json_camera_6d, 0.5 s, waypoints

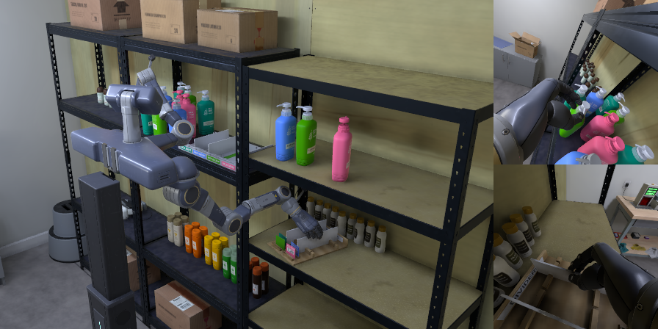R 308 301 2142, 46 69 56, 50 32 -81, 0, tips 15 39 125, 25 54 126, 6 55 125, -10 40 65, -21 39 58. L -452 -383 2416, 41 16 90, 89 16 -43, 12, tips 15 -33 124, 24 -61 126, 6 -60 125, -9 -40 65, -21 -39 59. Base. Camera 1139, 0 -93 -37
{"right": {"position": [0.308, 0.301, 2.142], "rotation": [0.737, -0.646, 0.202, 0.500, 0.319, -0.805], "gripper": 0.000, "thumb": [0.015, 0.039, 0.125], "index": [0.025, 0.054, 0.126], "middle": [0.006, 0.055, 0.125], "ring": [-0.010, 0.040, 0.065], "little": [-0.021, 0.039, 0.058]}, "left": {"position": [-0.452, -0.383, 2.416], "rotation": [0.218, -0.973, 0.077, 0.887, 0.165, -0.431], "gripper": 0.012, "thumb": [0.015, -0.033, 0.124], "index": [0.024, -0.061, 0.126], "middle": [0.006, -0.060, 0.125], "ring": [-0.009, -0.040, 0.065], "little": [-0.021, -0.039, 0.059]}, "base": [0.000, 0.000, 0.000]}

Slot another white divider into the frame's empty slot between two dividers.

{"right": {"position": [0.308, 0.284, 2.136], "rotation": [0.736, -0.646, 0.201, 0.500, 0.318, -0.805], "gripper": 0.000, "thumb": [0.017, 0.058, 0.118], "index": [0.022, 0.044, 0.122], "middle": [0.006, 0.048, 0.122], "ring": [-0.010, 0.040, 0.060], "little": [-0.021, 0.040, 0.054]}, "left": {"position": [-0.452, -0.383, 2.416], "rotation": [0.219, -0.973, 0.076, 0.887, 0.166, -0.430], "gripper": 0.013, "thumb": [0.015, -0.034, 0.124], "index": [0.024, -0.061, 0.126], "middle": [0.006, -0.060, 0.125], "ring": [-0.010, -0.040, 0.065], "little": [-0.021, -0.039, 0.059]}, "base": [0.000, 0.000, 0.000]}
